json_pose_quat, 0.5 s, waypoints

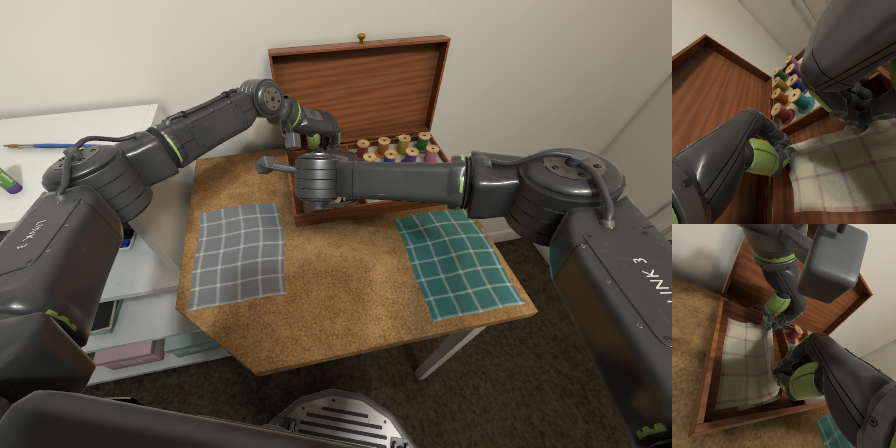R 556 80 58, 24 -3 -97, 96 -14 24, 0, tips 16 43 122, 22 51 126, 3 47 125, -13 47 121, -27 49 109. L 667 123 56, 19 -4 -98, -53 84 -14, 0, tips 19 -44 122, 20 -57 126, 6 -48 126, -13 -47 122, -28 -49 110. Base. Head 9 52. Camera 99 13 515, 61 9 -79, 15 -99 0
{"right": {"position": [0.556, 0.080, 0.058], "rotation": [0.091, 0.749, 0.651, 0.081], "gripper": 0.000, "thumb": [0.016, 0.043, 0.122], "index": [0.022, 0.051, 0.126], "middle": [0.003, 0.047, 0.125], "ring": [-0.013, 0.047, 0.121], "little": [-0.027, 0.049, 0.109]}, "left": {"position": [0.667, 0.123, 0.056], "rotation": [0.087, -0.283, 0.954, -0.046], "gripper": 0.000, "thumb": [0.019, -0.044, 0.122], "index": [0.020, -0.057, 0.126], "middle": [0.006, -0.048, 0.126], "ring": [-0.013, -0.047, 0.122], "little": [-0.028, -0.049, 0.110]}, "base": [0.000, 0.000, 0.000], "head": [0.151, 0.901]}

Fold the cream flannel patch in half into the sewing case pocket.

{"right": {"position": [0.544, 0.110, 0.083], "rotation": [0.091, 0.747, 0.653, 0.083], "thumb": [0.019, 0.069, 0.109], "index": [0.019, 0.032, 0.116], "middle": [0.005, 0.037, 0.120], "little": [-0.027, 0.050, 0.109]}, "left": {"position": [0.657, 0.150, 0.081], "rotation": [0.092, -0.282, 0.954, -0.050], "thumb": [0.019, -0.063, 0.112], "index": [0.020, -0.040, 0.119], "middle": [0.005, -0.040, 0.121], "ring": [-0.013, -0.048, 0.122], "little": [-0.027, -0.050, 0.109]}}
